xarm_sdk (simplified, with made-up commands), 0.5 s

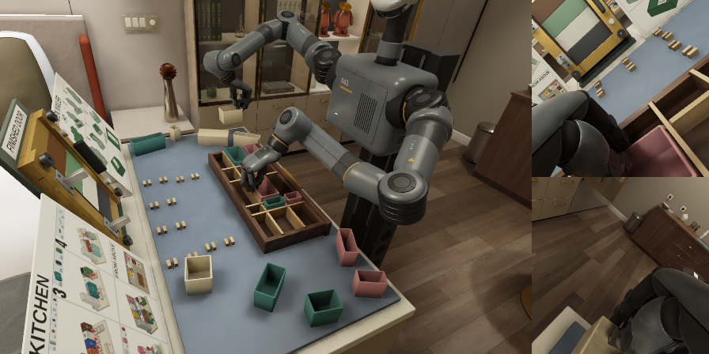R 331 -432 130, -2 -1 -100, -100 -8 2, 0, tips 17 40 123, 24 55 125, 6 54 124, -13 41 59. L 478 21 76, 1 2 -100, -100 1 -1, 0, tips 16 -39 123, 24 -53 125, 6 -53 124, -14 -43 56. Base. Camera 826 704 632, -41 -72 -56, -89 45 7
right.set_servo_cartesian([331.2, -432.0, 129.5, 179.0, -0.3, -85.5])
right.set_gripper_position(0)
right.move_thumb(16.8, 40.5, 123.4)
right.move_index(24.2, 55.5, 124.7)
right.move_middle(5.6, 54.1, 124.3)
right.move_ring(-13.3, 40.5, 59.2)
left.set_servo_cartesian([477.6, 20.8, 76.3, -179.5, 1.3, -90.8])
left.set_gripper_position(0)
left.move_thumb(16.3, -38.6, 123.2)
left.move_index(24.0, -52.6, 124.9)
left.move_middle(5.6, -53.4, 123.8)
left.move_ring(-13.6, -43.2, 56.2)
base.move(0.0, 0.0, 0.0)

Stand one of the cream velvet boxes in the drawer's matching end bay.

right.set_servo_cartesian([332.6, -432.5, 139.4, 178.8, -0.2, -85.4])
right.move_thumb(18.8, 55.6, 117.6)
right.move_index(23.2, 48.3, 121.7)
right.move_middle(5.6, 46.4, 120.6)
right.move_ring(-13.2, 41.3, 57.6)
left.set_servo_cartesian([477.3, 20.8, 72.4, -180.0, 1.5, -90.8])
left.move_thumb(18.3, -53.9, 118.2)
left.move_index(23.0, -45.2, 121.7)
left.move_middle(5.6, -47.9, 121.4)
left.move_ring(-13.5, -43.3, 56.1)
